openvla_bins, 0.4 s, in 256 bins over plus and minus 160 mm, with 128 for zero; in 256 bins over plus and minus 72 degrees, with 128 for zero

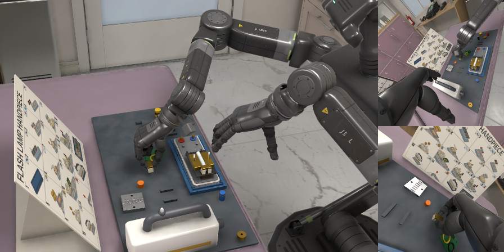R -108 103 1370, -3 80 60, -97 11 -21, 1, tips 15 35 124, 16 59 125, 7 44 71, -10 40 63, -21 40 56. L 122 46 1046, -3 80 60, 93 24 -27, 96, tips 15 12 123, 21 -106 124, 4 -106 125, -13 -107 122, -28 -104 102. Camera 950, 3 -80 -60

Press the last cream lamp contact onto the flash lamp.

129 128 129 128 128 128 0 128 128 128 128 127 128 128 128 125 128 129 125 128 128 126 128 128 128 128 128 128 255 128 128 128 128 128 128 128 128 128 128 128 128 128 128 128
